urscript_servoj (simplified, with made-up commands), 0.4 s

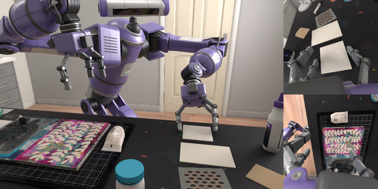R joints -47 74 103 127 115 -99 7, 297 -441 190, 11 7 -99, 24 -97 -4, 128. L joints 113 44 -85 110 -142 42 -132, 605 -212 24, 46 -65 -60, -88 -45 -18, 107. Torso joints 332. Camera 869 -824 381, -61 72 -34, 77 64 -2
right: servoj([-0.8187, 1.2990, 1.7900, 2.2241, 2.0063, -1.7363, 0.1143])
right: rq_move(0)
left: servoj([1.9799, 0.7696, -1.4778, 1.9175, -2.4839, 0.7384, -2.3062])
left: rq_move(41)
set_torso([0.332])

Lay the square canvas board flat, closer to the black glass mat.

right: servoj([-0.8185, 1.2984, 1.7895, 2.2230, 2.0062, -1.7364, 0.1128])
left: servoj([1.9848, 0.7725, -1.4812, 1.9244, -2.4797, 0.7423, -2.3097])
left: rq_move(70)
